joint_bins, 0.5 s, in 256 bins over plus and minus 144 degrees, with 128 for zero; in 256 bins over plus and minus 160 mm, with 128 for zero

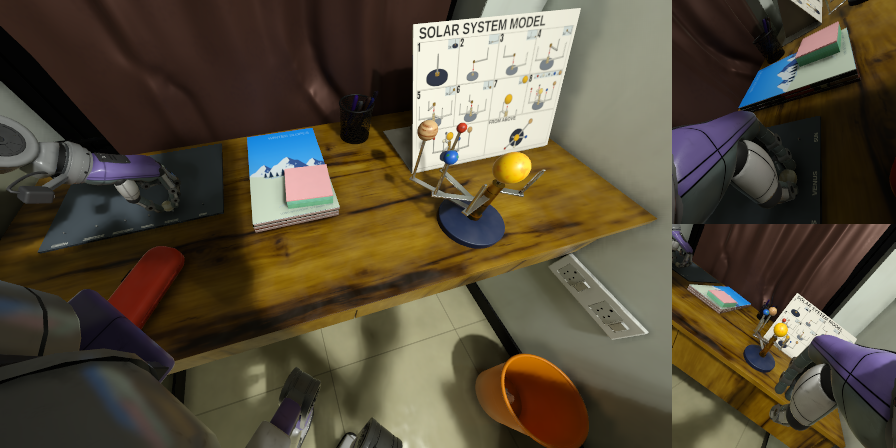R joints 141 105 -92 119 125 -62 -41, 400 -339 202, 17 20 -97, 62 74 26, 14, tips 15 32 125, 21 61 126, 4 61 126, -12 62 122. L joints 128 129 -107 113 105 -46 -38, 279 513 34, 0 0 -100, -97 23 0, 14, tips 14 -31 124, 24 -58 126, 6 -61 125, -10 -40 59. Torso joints 294. Base. Head 30 55. Camera 183 36 415, 50 29 -82, 50 -87 0

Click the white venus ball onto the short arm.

128 128 128 128 128 128 128 39 128 128 128 128 128 128 128 128 128 128 128 128 125 125 145 133 128 118 142 0 128 126 127 128 129 127 127 129 128 128 127 126 129 128 128 128 128 128
